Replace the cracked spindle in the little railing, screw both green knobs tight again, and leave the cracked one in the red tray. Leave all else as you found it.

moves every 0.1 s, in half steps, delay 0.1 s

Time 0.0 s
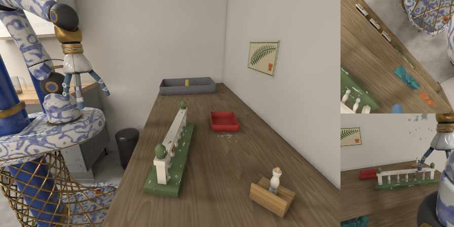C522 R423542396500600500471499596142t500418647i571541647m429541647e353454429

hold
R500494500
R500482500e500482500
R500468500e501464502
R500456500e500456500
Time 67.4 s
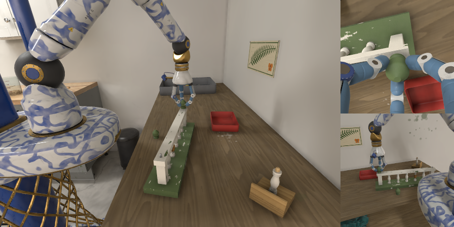C522 R511565438499600499568501574024t500480646i517510646m482510646e467454390

R499502498501384502500
R499502498498384501500
R499502498498382501500
R499502498501382502500e525520465
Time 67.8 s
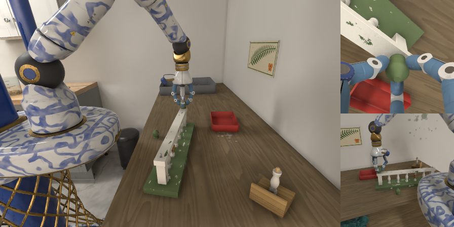C522 R511565438499600499485501599024t500480646i517510646m482510646e471457384

R499502498501384502500
R499502498500384500500
R497502500500382500500
R499502498500382503500
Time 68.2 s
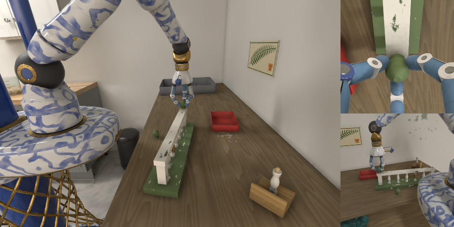C522 R511565438500600500414500551024t500480646i517510646m482510646e476461377

R499502498500382503500
R497502500500392500500m517493492
R497502500500432500500e514520483
hold
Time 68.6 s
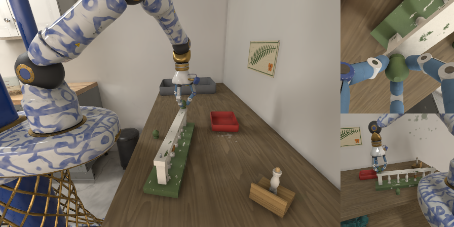C522 R511565438500600499402499480024t500480646i517510646m482509646e480466372

hold
hold
Rt500506497i494495497m508497496
R499502498501506502500t500501500i499500500m500500501
R499502498501518502500t500499500i501501500m499501500
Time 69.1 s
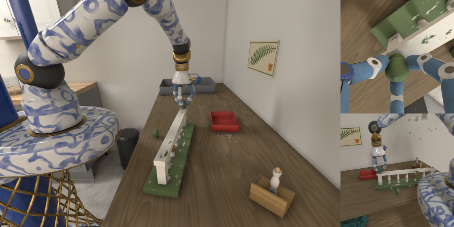C522 R511565438499600500402499479025t500479646i517510646m482510646e480467371

R499502498500534500500t500499500i501501500m499501500
R497504500498568501500t500498500i502501500m499501500
R498502501498600501500t500498500i502502500m498501500
R500500500499616498500t500498500m497501500
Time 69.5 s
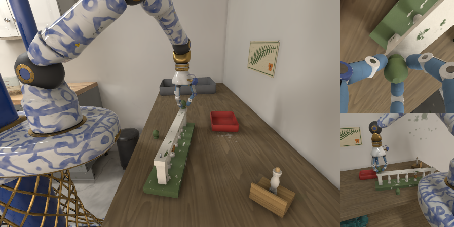C522 R511565438498600500402499518029t500477647i519511646m480511647e478464375

R500498500499618498500m498501500
R500498500500618500500i502501500
R502498499500618500500t500499500
R502500499498616501500
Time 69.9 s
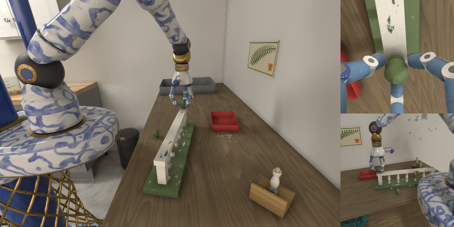C522 R511565438499600500452499588034t500475647i521513646m478512647e473458381

R500498500498616501500
R500498500499616498500m499501500
R500498500499618498500e483488526
R500500500500618500500
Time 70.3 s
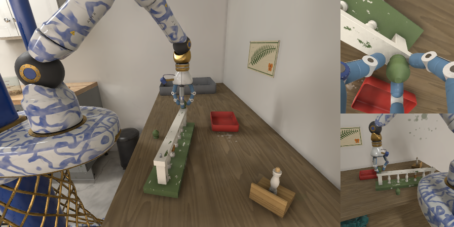C522 R511565438499600500538501593035t500474647i522513646m478513647e469455388

R500500500500616500500
R498500501500616500500
R500498500500616500500
R500498500498618501500
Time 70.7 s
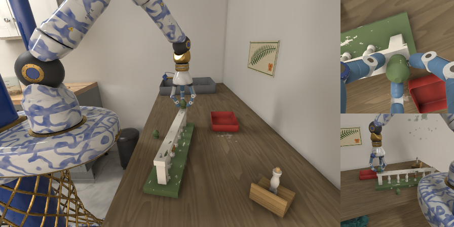C522 R511565438499600500596501529035t500474647i522513646m477513647e464453394

R500500500497618500500
R500500500499616498500
R499498498499616498500
R499498498500616500500
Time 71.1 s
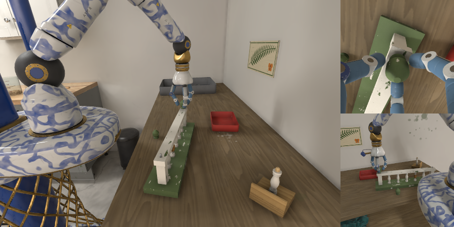C522 R511565438499600500583501444035t500474647i522513646m477513647e460452401

R500500500500616500500
R500500500499618498500
R500500500499618498500
R500500500500616500500e486502523
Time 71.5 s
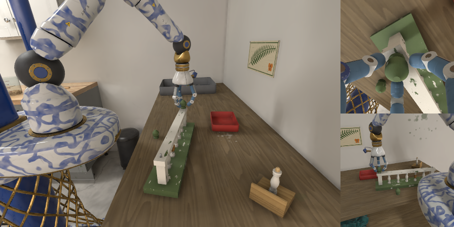C522 R511565438499600500508500400035t500474647i522513646m477513647e456452407

R500498500500608500500
R500498500499568498500
hold
R500500500500502500500
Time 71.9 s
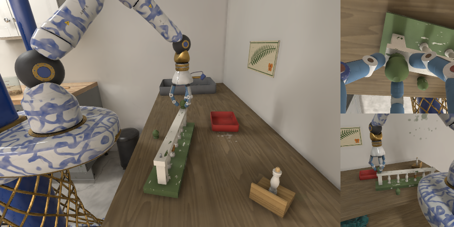C522 R511565438499600500447499415035t500474647i522513646m477513647e454452410

hold
Rt500503500i498499501m503498500
R500498500500498500500t500506500i497498501m505497500
R501496502500496500500i496498500
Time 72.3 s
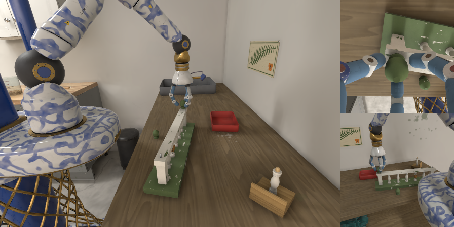C522 R511565438499600500447499415033t500476647i521513647m478512647e454452410

R501498502500494500500t500501499i498499499m502499499
R500500500498492501500t500504498i495497497m505497497
R502500499500486500500t500507497i491494496m510494495
R500500500500472500500t500509496i489493495m512494494
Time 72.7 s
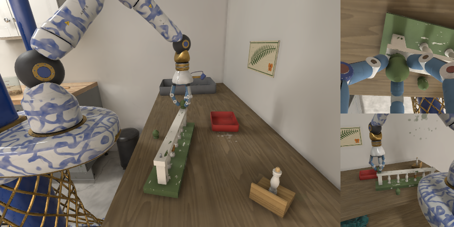C522 R511565438499600499452499412027t500479646i518511646m481511646e454453410

R499500498500436500500t500508497i491494496
R500500500501400502500
R502498499501386502500t500508497i490494495m512494495
R500498497500384500500t500509496i488493494m513493494
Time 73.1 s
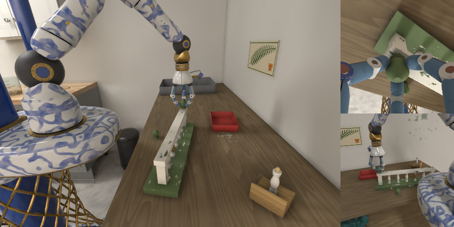C522 R511565438498600500506500400025t500480646i517510646m482510646e457452405

R500500497500384500500t500511495i487492493m515492493
R499500498501382502500i486492493m515492492
R500500500501382502500
R500500500501384502500e522504465
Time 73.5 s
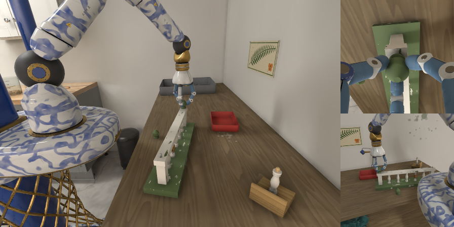C522 R511565438499600500581501442024t500480646i518510646m482510646e461452399

R500500497501384502500
R500500497501382502500
R500500500500382500500
R500500500500382500500
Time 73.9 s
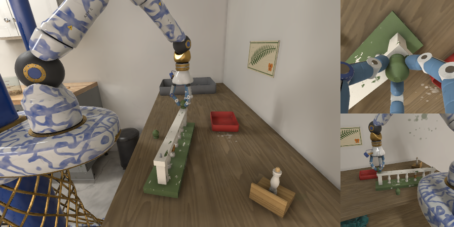C522 R511565438499600500596501527024t500480646i518510646m482510646e465453393

R500500500501384502500
R500500500501384502500
R500500500501382502500
R500500500501382502500
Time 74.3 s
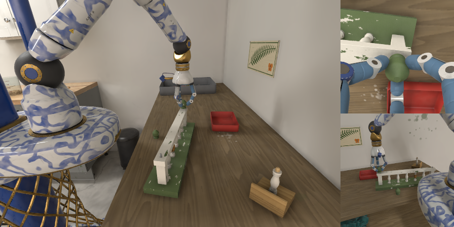C522 R511565438499600500540501592024t500480646i518510646m482510646e470456386

R499500498500384500500
R499500498500384500500e522518468
R500500500501382502500
R500500500501382502500
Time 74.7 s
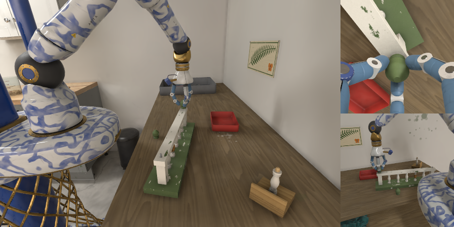C522 R511565438499600499454500589024t500480646i518510646m482510646e474460380

R499500498501384502500
R499500498503384500500
R500500500503382500500
R498496501500390500500t500511495i485494493m514491493
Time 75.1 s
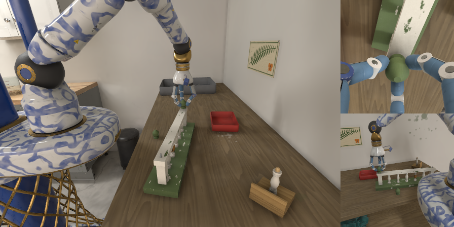C522 R511565438499600500402499520024t500480646i518510646m483510645e478464374

R498488501500432500500
R499484498
R499484498t500509496i488495494m511492494
R500488500t500507497i490496496m509493496
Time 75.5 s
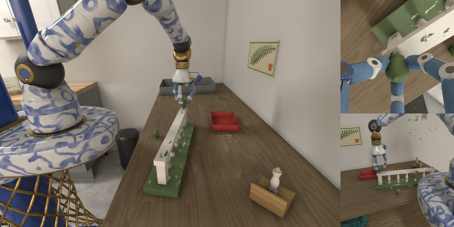C522 R511562438499600500402499479024t500480646i517510646m482510646e479465372

hold
R500498500i491496496
Rm510494495
hold
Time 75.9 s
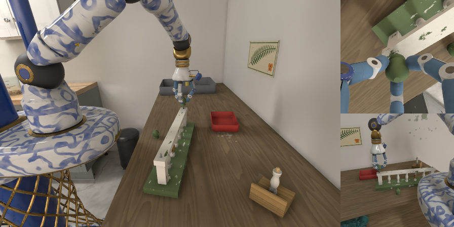C522 R511561438499600500402499479025t500480646i517511646m481510646e479465372

R496498501500506500500
R484488506500536500500e490486504
R464480513500568500500
R436488524500582500500t500508497i490495496m511493495
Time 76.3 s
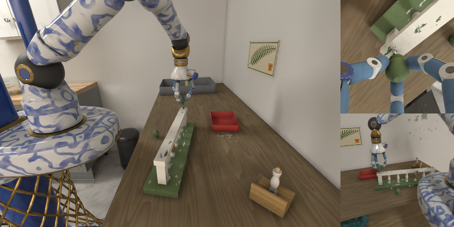C522 R507559439499600500400499506025t500480646i517511646m482510646e476461373

R414504532498584501500t500509496i488494495m513492494
R410530533498584501500t500511495i487493493m514491492
R418556531500586500500i486492493m515491492
R443584520500586500500
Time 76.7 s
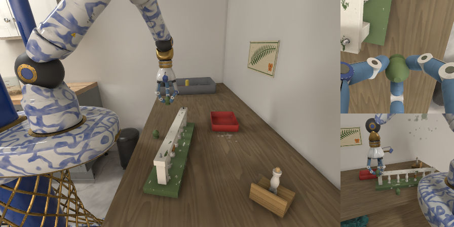C522 R489566446499600500424499564024t500480646i517510646m482510646e468454384

R469600511500586500500
R488600505500586500500
R497586500500580500500
R499564498500554500500
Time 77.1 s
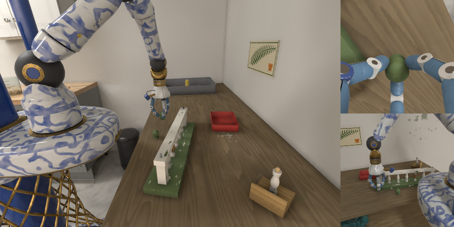C522 R485587447499600500477500597024t500480646i517510646m482510646e470461398

R500542500500526500500
R500520500
R502506499500502500500t500509496i489494495m512493494
Rt500508497i490496496m510494495
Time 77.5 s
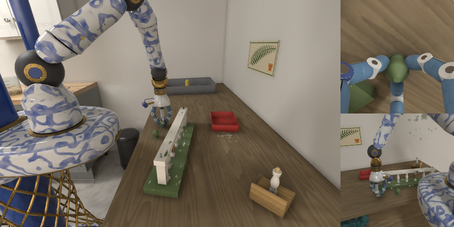C522 R484592447498600500489500599024t500480646i517510646m482510646e471464401

Rt500509496i488495495m512492494
R500500500t500508497i490495496m509494496
Rt500503499i497498499m503498499
Rt500499500i501500500m499500500
Rt500499500i501501500m499501500
Rt500498500i501501500m499501500
Rt500498500i502501500m498501500
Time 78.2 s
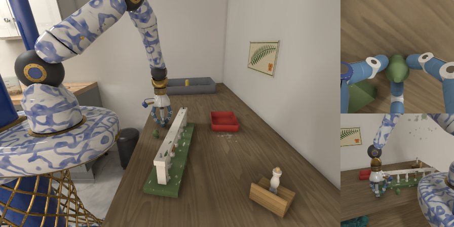C522 R484592447498600500489500599028t500478646i519511646m481511646e471464402

Rt500494500i505503500m495503500
Rt500494500i505503500m495503500
Rt500495500i505503500
hold
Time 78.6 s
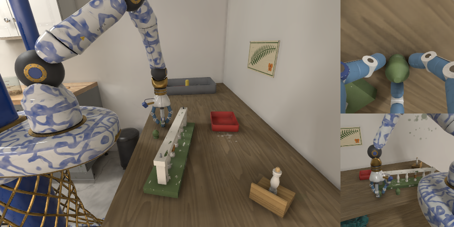C522 R485592447498600500489500599038t500473646i523513646m476514646e471464401

Rm499501500
Rt500499500
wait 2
R500474500500508500500t500493500i505503500m494503500
R500446500500520500500t500488500i510506500m489506500
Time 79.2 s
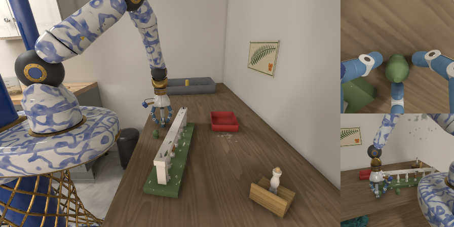C522 R484592447498600500489500599043t500471646i526515646m475515646e471462401

R501420492500550500500t500484500i514508500m486508500
R503404482500580500500
R506404455500594500500
R510418426498596501500
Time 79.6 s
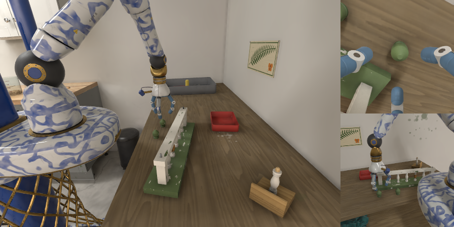C522 R485576445499600500525500597071t500456646i537522646m463521646e463453396

R516440402500596503500
R518460389498596501500
R518476384498596501500
R518486384498596501500
